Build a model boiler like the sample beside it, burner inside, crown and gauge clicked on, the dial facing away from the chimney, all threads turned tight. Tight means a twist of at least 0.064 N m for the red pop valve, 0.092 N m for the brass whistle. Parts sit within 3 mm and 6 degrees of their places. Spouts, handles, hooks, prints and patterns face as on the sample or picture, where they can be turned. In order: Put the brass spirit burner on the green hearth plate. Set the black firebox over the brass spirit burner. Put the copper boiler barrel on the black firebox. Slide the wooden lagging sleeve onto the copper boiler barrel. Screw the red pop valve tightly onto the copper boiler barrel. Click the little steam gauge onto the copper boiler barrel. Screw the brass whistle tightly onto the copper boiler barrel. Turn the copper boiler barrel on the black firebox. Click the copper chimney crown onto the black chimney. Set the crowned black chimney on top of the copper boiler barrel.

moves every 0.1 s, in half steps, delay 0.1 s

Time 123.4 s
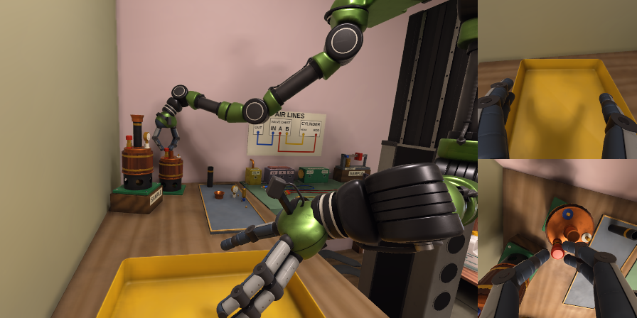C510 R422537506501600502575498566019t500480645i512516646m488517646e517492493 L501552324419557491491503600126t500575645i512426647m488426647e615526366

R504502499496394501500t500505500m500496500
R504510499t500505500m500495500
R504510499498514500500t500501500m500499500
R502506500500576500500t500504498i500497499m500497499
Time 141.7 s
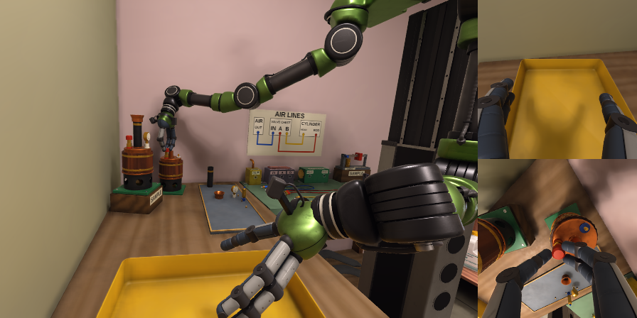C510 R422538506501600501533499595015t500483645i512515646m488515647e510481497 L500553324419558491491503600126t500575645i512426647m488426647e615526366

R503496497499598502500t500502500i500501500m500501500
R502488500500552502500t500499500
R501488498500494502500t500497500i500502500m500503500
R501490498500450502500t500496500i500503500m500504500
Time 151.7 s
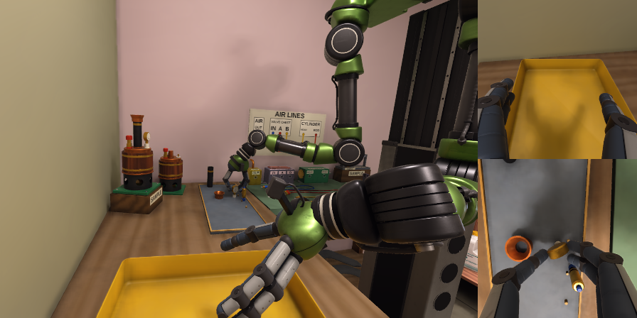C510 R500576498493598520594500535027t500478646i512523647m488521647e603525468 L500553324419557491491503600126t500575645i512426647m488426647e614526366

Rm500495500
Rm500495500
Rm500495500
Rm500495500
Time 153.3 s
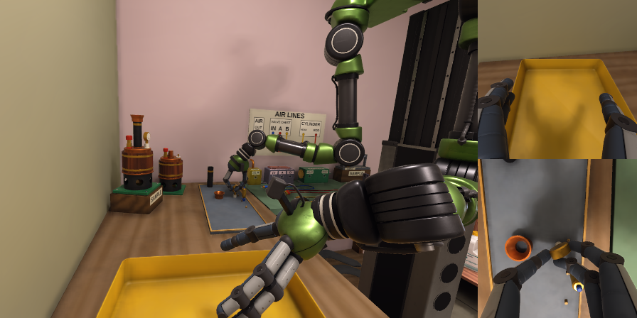C510 R500576498493598520594500535013t500482644i512525647m488500643e603525468 L500553324419557491491503600126t500575645i512426647m488426647e614526366

R502484501m500499500
R499468502500496500500
R486444503500488500500
R471428507502480500500
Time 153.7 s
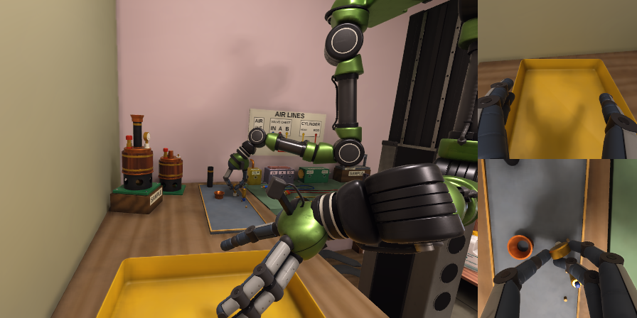C510 R500573498492598520593500536013t500482644i512525647m488500643e603525468 L500553324419557491491503600126t500575645i512426647m488426647e614526366

R449414512502470500500i500484495m500499499
R430410518501464498500
R415410522501460498500
R405412524502460500500
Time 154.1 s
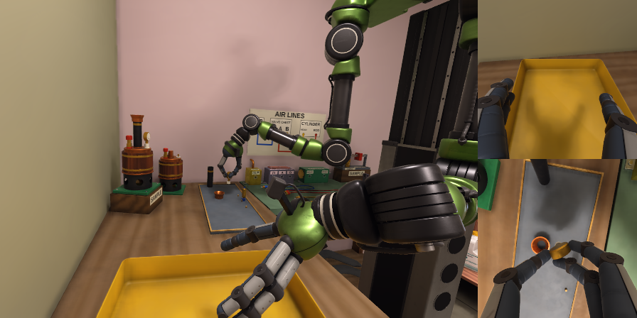C510 R490560500490598519586499552013t500482644i512525647m488499642e593526471 L501553324419557491491503600126t500575645i512426647m488426647e614526365

R401416525502460500500
R397420526500460500500
R395424527500458500500
R393426527500458500500
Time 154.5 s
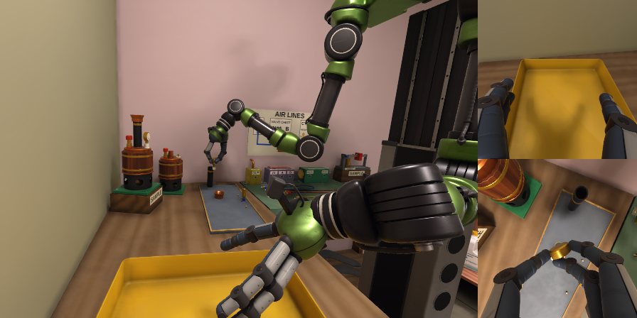C510 R473546504486598517571498570013t500482644i512525647m488499642e571525478 L500553324419558491491503600126t500575645i512426647m488426647e615526366

R391430528502458500500
R389434528502460500500
R388442529502460500500
R388450529502460500500
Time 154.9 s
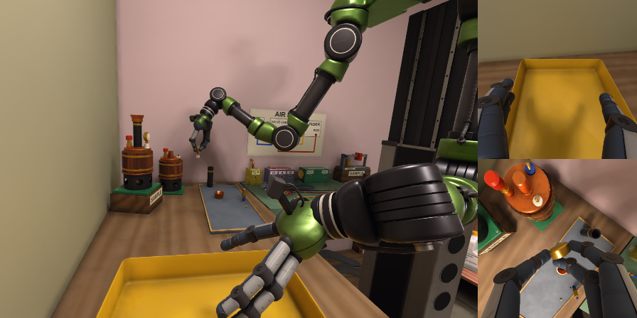C510 R454535509483598514552497585013t500482644i512525647m488499642e549517487 L500553324419558491491503600126t500575645i512426647m488426647e615526366

R397466524500464500500
R410482521500470500500
R440502514500478500500
R467512508500484502500
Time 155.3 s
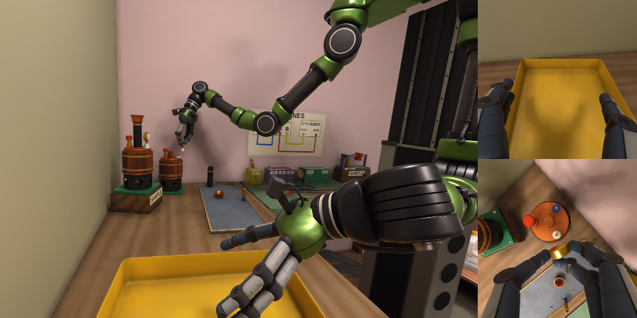C510 R436530513482598511534496594013t500482644i512525647m488499642e531505494 L500553324419558491491503600126t500575645i512426647m488426647e615526366

R488512503500490502500
R498506500
hold
Rt500508498i500483494m500499500
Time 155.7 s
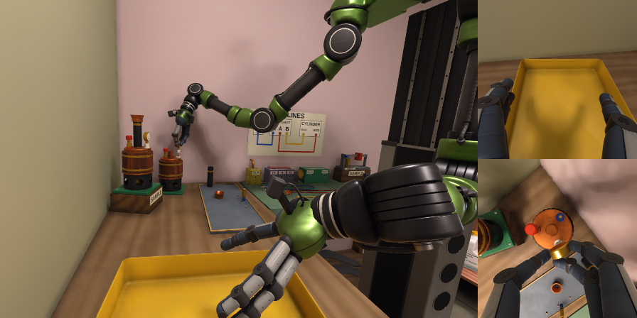C510 R433532514480598510528496596013t500482644i512525647m488499642e527501496 L501552324419557491491503600126t500575645i512426647m488426647e615526366

hold
hold
hold
Rt500510497i500485495
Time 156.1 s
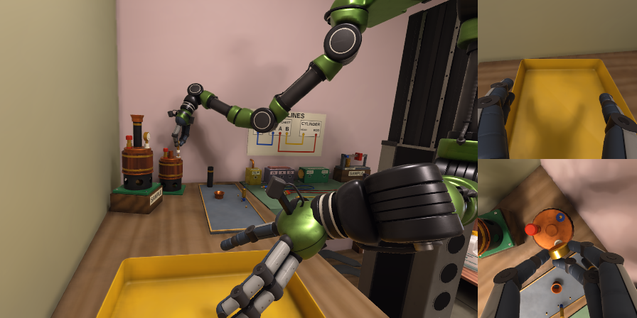C510 R433533514480598510528496596013t500481645i512523646m488499642e527501496 L500553324419558491491503600126t500575645i512426647m488426647e615526366

R503494497
hold
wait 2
R504504499498500500500
R506510501496498501500
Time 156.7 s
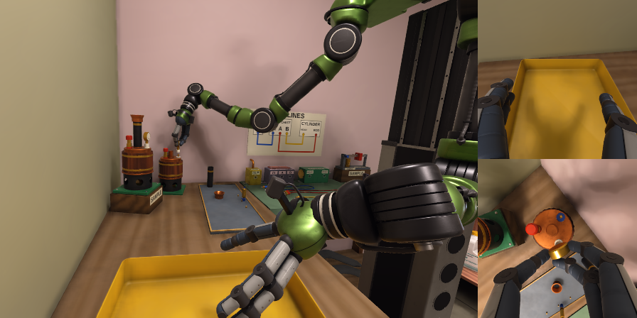C510 R433532514480598510528496596013t500481645i512524646m488499642e527501496 L500553324419558491491503600126t500575645i512426647m488426647e615526366

R506516501
R504516501
R502516500499500502500
R504514499
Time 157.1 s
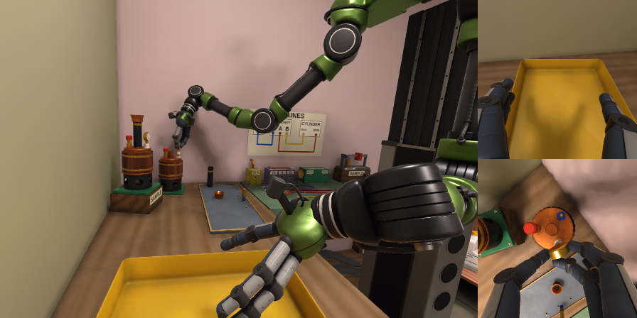C510 R434535514480598508527498596013t500481645i512524646m488499642e528502496 L500552324419558491491503600126t500575645i512426647m488426647e615526366

R504510499
R504504499500500500500
hold
hold
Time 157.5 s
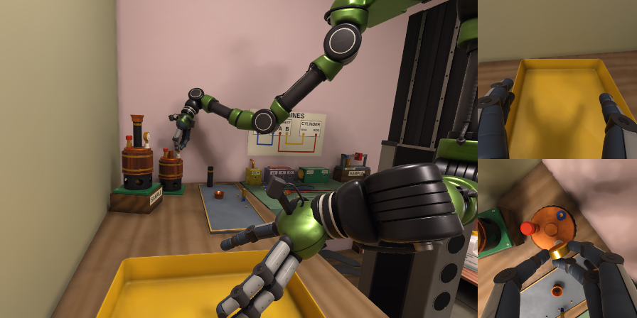C510 R434537514479598507528499596013t500481645i512524646m488499642e529502496 L500553324419558491491503600126t500575645i512426647m488426647e615526366

hold
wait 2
R501500498
hold
hold
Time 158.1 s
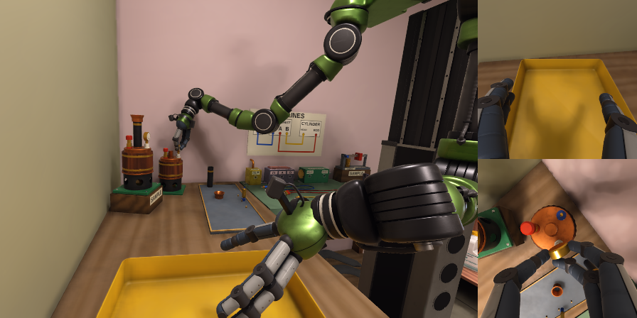C510 R434537514479598507528499596013t500481645i512524646m488499642e529502496 L500553324419558491491503600126t500575645i512426647m488426647e615526366

hold
Rt500505499i500492498
R502498500t500499500i500499500
Rt500498500i500501500m500502500
R502496500t500497500i500502500m500503500
R502488500499500496500t500496500i500503500m500505501
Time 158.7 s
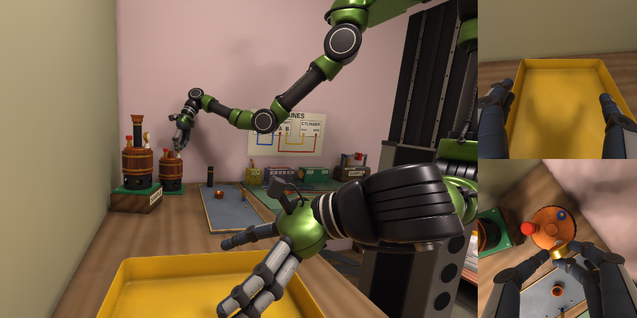C510 R434537514479598507527499596015t500480645i512525647m488499642e528502496 L500553324419557491491503600126t500575645i512426647m488426647e615526366

R502476500498502492500t500492500i500508500m500515502
R502462500495504489500t500491500i500510500m500525503
R502456500495506487500t500505500i500495500m500508504
R502466500494506485500t500512500i500488500
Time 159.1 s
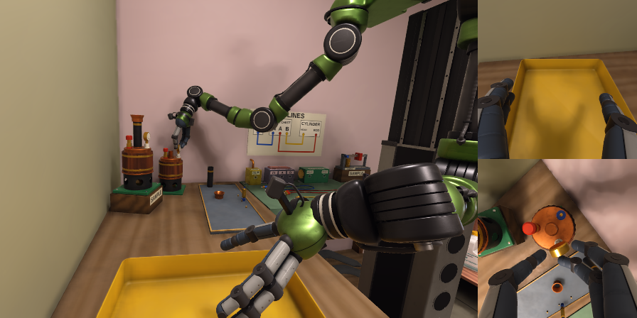C510 R434534514483598506528499596031t500473645i512531647m488511644e526500497 L500553324419558491491503600126t500575645i512426647m488426647e615526366

R502478501494506483500t500512500i500488500m500498501
R502490501494506483500t500505500i500487500m500496500
R503496503494506485500t500505500i500489500
R503498503495504487500t500503499i500498499m500495499
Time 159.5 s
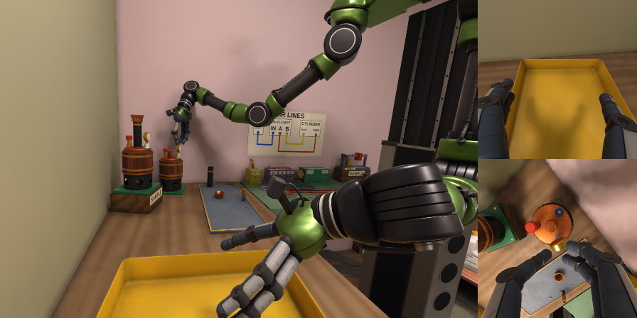C510 R434530514493600503532499595017t500483646i512521647m488514647e522495498 L500552324419557491491503600126t500575645i512426647m488426647e615526366

R502500501495504489500t500503500i500497500m500499500
Rt500503499i500497499m500497499
Rt500507497i500492498m500495498
Rt500501500i500499500m500499500
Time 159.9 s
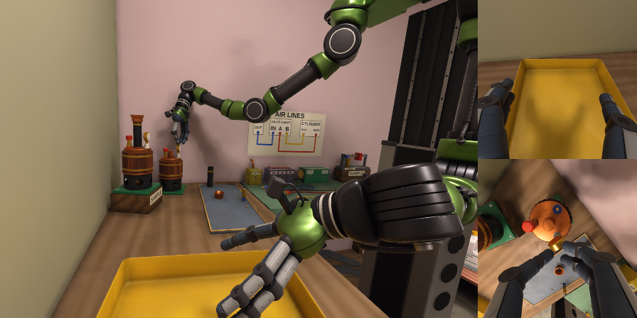C510 R434530515500600501534500594009t500486645i512515647m488511646e519492500 L500552324419558491491503600126t500575645i512426647m488426647e615526366

Rt500499501i500499501m500502501
Ri500501501
hold
R502500500
R502504500
R502508500
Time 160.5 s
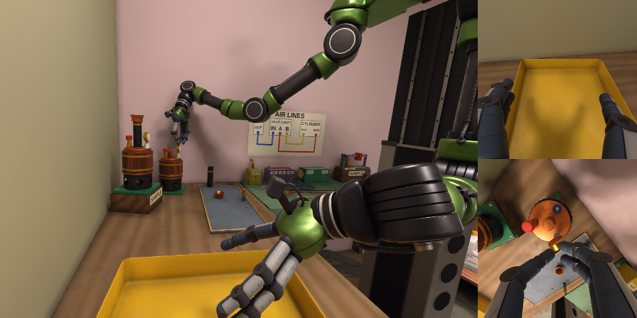C510 R434530514500600500534500594007t500487645i512512647m488511647e519492500 L500553324419558491491503600126t500575645i512426647m488426647e615526366

R502512500
R504514499
R504514499
R504516499
